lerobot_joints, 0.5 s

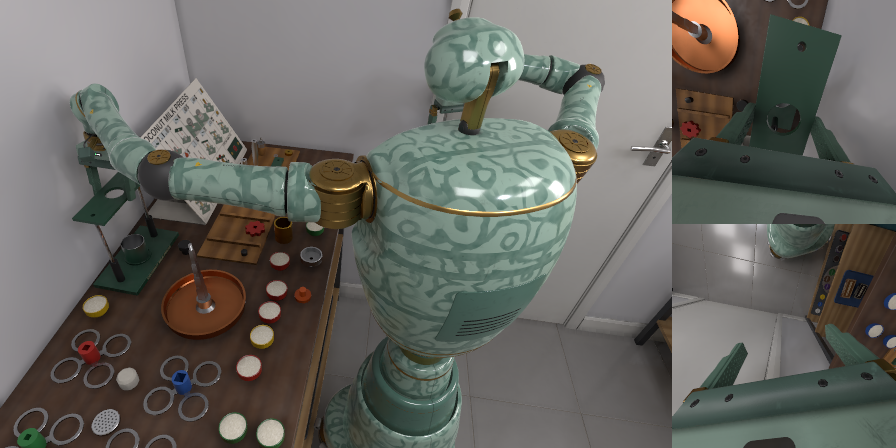R joints 107 48 -88 117 -118 118 -150, 404 -197 283, 0 0 -100, 0 100 0, 110. L joints 95 73 -83 51 123 -127 -5, 392 687 234, -16 8 -98, 45 89 0, 76. Torso joints 381. Base. Camera -535 432 892, 71 -23 -67, -28 -96 4
{"right_j1.pos": 106.6, "right_j2.pos": 48.4, "right_j3.pos": -88.4, "right_j4.pos": 117.0, "right_j5.pos": -118.0, "right_j6.pos": 117.7, "right_j7.pos": -150.3, "right_grip.pos": 100, "left_j1.pos": 95.5, "left_j2.pos": 73.1, "left_j3.pos": -83.4, "left_j4.pos": 50.7, "left_j5.pos": 123.1, "left_j6.pos": -127.4, "left_j7.pos": -5.4, "left_grip.pos": 69, "t1.pos": 380.7, "forward.pos": 0.0, "left.pos": 0.0, "turn_left.pos": 0.0}

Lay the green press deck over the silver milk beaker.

{"right_j1.pos": 106.9, "right_j2.pos": 48.5, "right_j3.pos": -88.3, "right_j4.pos": 117.2, "right_j5.pos": -117.9, "right_j6.pos": 117.9, "right_j7.pos": -150.3, "right_grip.pos": 100, "left_j1.pos": 99.2, "left_j2.pos": 73.8, "left_j3.pos": -90.8, "left_j4.pos": 51.8, "left_j5.pos": 124.2, "left_j6.pos": -123.7, "left_j7.pos": -6.8, "left_grip.pos": 60, "t1.pos": 379.0, "forward.pos": 0.0, "left.pos": 0.0, "turn_left.pos": 0.0}
